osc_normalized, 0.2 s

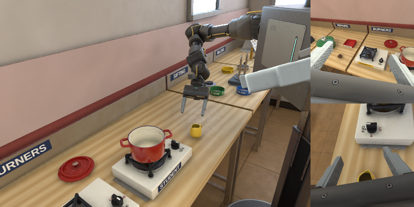R 400 -107 1001, 28 71 -65, 93 -36 0, 80. L 413 446 1357, 93 -20 -31, -30 -89 -34, 110. Camera 536 711 1464, 3 -89 -45, -100 -1 -6

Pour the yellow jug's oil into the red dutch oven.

[-0.100, -0.156, -0.178, 0.081, -0.022, 0.024, -0.45, 0.000, 0.000, 0.000, 0.000, 0.000, 0.000, -1.00]
